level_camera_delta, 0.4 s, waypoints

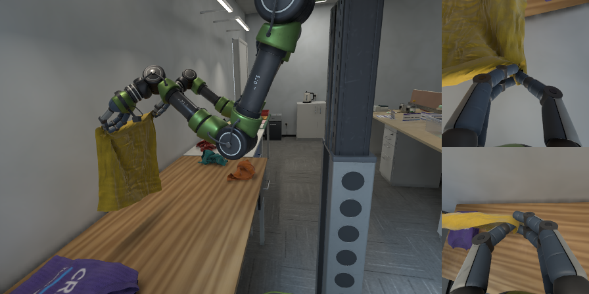R -320 139 1160, -71 70 -7, 8 18 98, 0, tips 0 -4 145, 12 4 147, -12 2 146. L -399 139 840, -67 70 24, -46 -15 -87, 0, tips 0 8 144, 12 -4 147, -12 -5 144. Base. Camera 1411, -2 27 96, 100 6 0

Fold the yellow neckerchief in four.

R500500500500500500500t500523486i500480490m500482491 L500500500499499501500t500480489i500518491m500512494
